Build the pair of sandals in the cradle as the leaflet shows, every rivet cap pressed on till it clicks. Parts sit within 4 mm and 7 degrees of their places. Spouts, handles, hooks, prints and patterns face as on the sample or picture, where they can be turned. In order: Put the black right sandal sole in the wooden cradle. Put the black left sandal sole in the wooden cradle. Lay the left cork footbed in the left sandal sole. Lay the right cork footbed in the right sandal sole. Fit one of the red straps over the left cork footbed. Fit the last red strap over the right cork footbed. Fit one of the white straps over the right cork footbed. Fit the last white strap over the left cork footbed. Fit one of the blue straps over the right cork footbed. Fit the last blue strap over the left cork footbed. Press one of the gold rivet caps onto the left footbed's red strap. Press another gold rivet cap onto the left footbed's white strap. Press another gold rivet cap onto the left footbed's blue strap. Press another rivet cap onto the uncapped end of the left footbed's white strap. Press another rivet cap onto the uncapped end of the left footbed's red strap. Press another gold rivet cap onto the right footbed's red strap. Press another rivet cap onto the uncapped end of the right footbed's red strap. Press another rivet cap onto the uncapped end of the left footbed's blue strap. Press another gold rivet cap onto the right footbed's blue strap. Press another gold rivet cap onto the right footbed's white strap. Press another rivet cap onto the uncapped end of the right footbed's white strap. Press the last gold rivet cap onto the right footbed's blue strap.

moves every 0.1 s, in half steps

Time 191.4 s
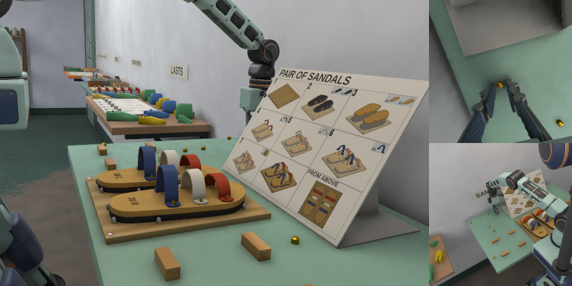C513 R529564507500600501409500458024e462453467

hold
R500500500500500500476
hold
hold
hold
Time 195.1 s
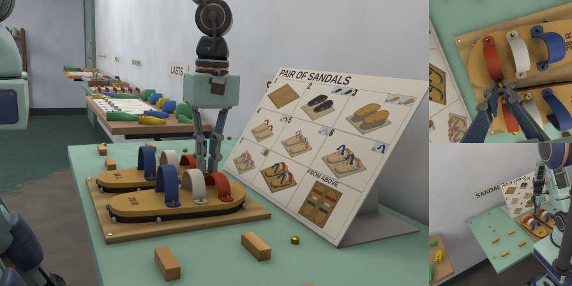C513 R496552425500600500409500458012e449408427

R500510500e506506499
R500510500e506506500
R500512500e506506500
R500512500e508506500
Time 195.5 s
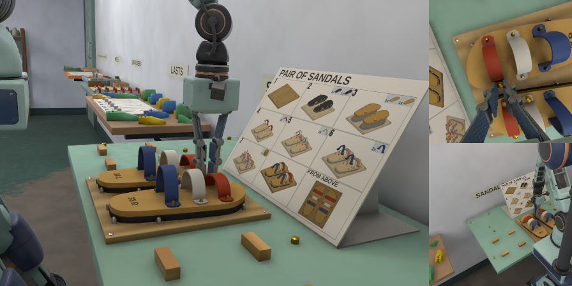C513 R496555425500600500409500458012e451409427

R500510500e506506500
R500514500e508508500
R500518500e510510500
R500522500e514512499
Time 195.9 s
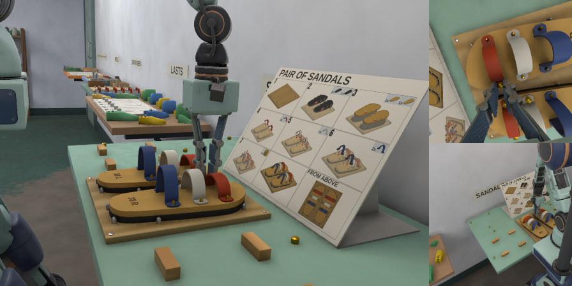C513 R496555425501600500409501458012e451410427

R500528500e516514500
R502502500
R500498500
hold
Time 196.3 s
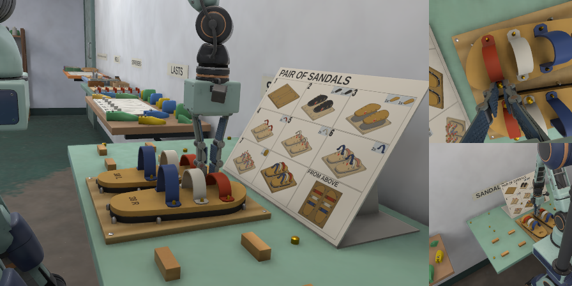C513 R496555425500600501409500458012e451410427

hold
hold
hold
R498498500500500500510
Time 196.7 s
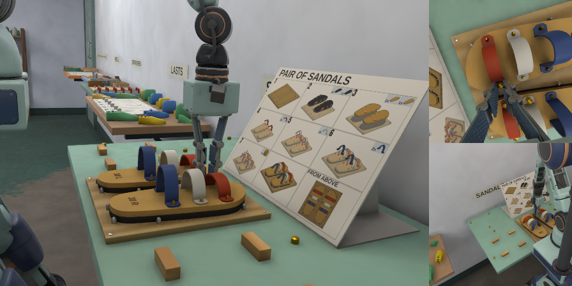C513 R496555425500600500409501458012e451410427

R498498500500500500509
hold
hold
R502490500
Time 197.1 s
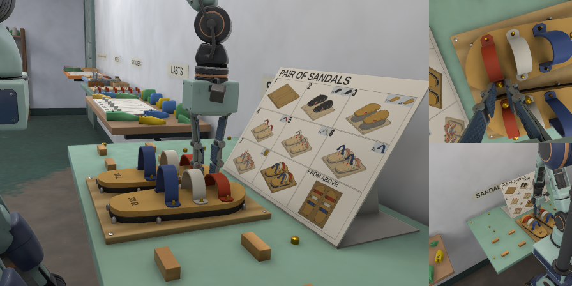C513 R496555425500600500409500458021e451409427

R502468500
R506446492
R522438474
R543448450
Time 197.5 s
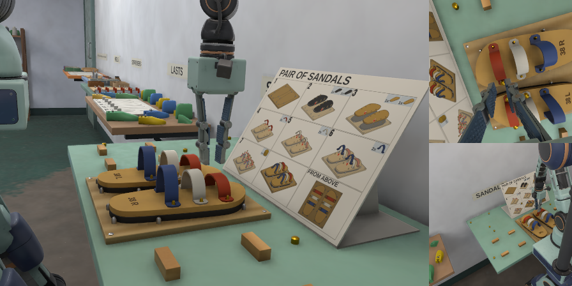C513 R499543421501600500409501458021e445404425

R557478432
R565504424498500500503
R569518421
R567524421
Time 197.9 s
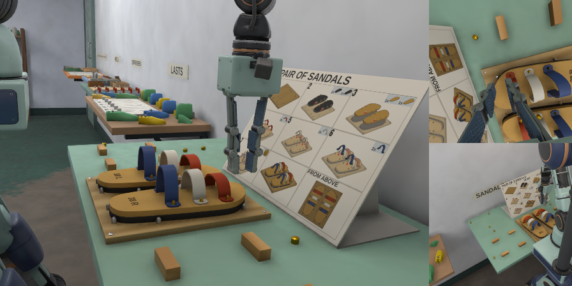C513 R514544404500600500409500458024e452410419

R567526421
R565528424
R564530426
R559534432
